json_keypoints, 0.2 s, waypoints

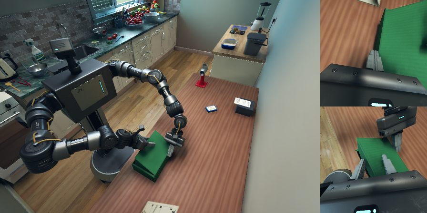R 597 8 141, 25 65 -72, 97 -20 16, 48. L 716 40 73, 7 -64 -76, -99 -11 0, 0. Base. Camera 954 -326 883, -45 56 -69, 80 60 -4
{"right": {"points": [567.6, -70.3, 227.1, 564.4, 14.4, 135.6, 630.5, 1.0, 146.5]}, "left": {"points": [707.3, 117.3, 164.9, 706.3, 39.2, 73.2, 726.1, 41.4, 73.3]}, "base": [0.0, 0.0, 0.000]}

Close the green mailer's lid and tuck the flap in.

{"right": {"points": [560.3, -71.3, 213.6, 564.8, 13.7, 122.4, 629.5, -0.3, 137.9]}, "left": {"points": [707.4, 116.4, 164.0, 703.6, 38.6, 71.9, 728.5, 41.4, 71.9]}, "base": [-0.1, 0.0, 0.000]}
